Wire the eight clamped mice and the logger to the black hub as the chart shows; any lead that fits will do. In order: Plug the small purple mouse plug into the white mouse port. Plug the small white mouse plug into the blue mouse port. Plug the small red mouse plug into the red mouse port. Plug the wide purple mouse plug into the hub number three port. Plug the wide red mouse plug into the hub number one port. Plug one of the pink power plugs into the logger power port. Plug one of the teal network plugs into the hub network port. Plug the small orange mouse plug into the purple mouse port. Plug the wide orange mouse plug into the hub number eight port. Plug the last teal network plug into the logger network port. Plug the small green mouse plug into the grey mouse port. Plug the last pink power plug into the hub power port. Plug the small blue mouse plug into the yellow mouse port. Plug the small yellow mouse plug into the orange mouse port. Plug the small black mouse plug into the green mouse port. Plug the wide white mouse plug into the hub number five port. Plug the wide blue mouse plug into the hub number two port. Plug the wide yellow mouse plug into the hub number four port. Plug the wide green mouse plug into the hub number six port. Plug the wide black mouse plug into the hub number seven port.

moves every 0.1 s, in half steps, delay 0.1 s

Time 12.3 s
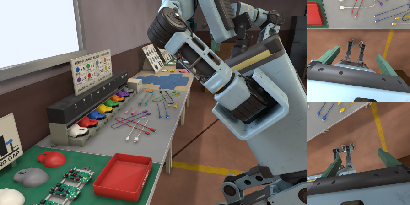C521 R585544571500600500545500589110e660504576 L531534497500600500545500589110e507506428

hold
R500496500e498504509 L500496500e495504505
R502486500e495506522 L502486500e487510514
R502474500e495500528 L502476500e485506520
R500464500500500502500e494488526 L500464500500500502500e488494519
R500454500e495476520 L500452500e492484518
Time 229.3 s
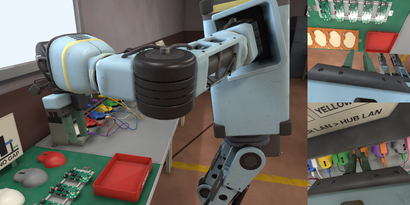C521 R437595589460591510524500597015e534558573 L448573377514599494540500592028e502523335

hold
R500500500500500500520
hold
hold
hold
hold
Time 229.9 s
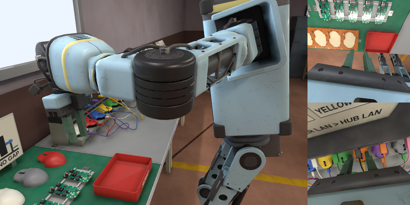C521 R437595589460591510524500597035e534558573 L448573377514599494540500592028e502523335

R506484499500500502500
R516460498
R545444497500500498500
R581442494497500495500
R608450494496500491500
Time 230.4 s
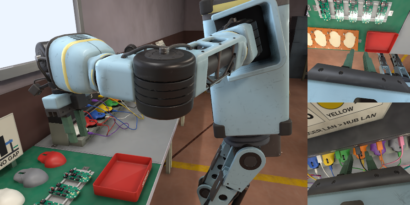C521 R443587588460591510524500597035e541558579 L448573377514599494540500592028e502523335

R618456493497500488500
R618460493497500486500
R618460493497500486500e575486545
R616458494495500487500e585456561
R618460495495500487500e593430567
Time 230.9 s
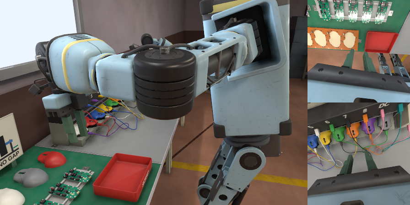C521 R474575586469595508524500597035e563555592 L448573377514599494540500592028e502523335

R604466495497500488500e587422559
R581476492498500490500e567438537
R550486494e540466519
R520494497497500497500
R504502499
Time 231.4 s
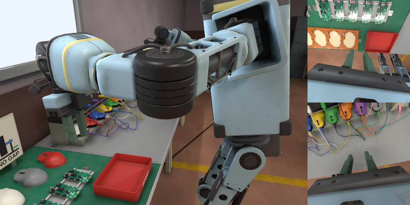C521 R495568584476597507525499597035e578543600 L448573377514599494540500592028e502524335

hold
hold
hold
hold
hold
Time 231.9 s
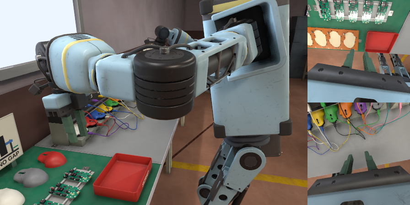C521 R495568584476597506525500597035e577543600 L448573377514599494540500592028e502523335

hold
hold
hold
hold
hold
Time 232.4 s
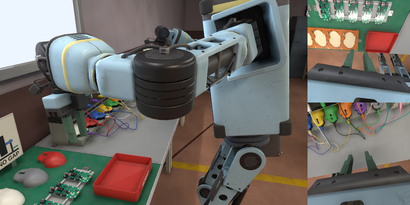C521 R495568584477597506525500597035e577543600 L448573377514599494540500592028e502523335

done
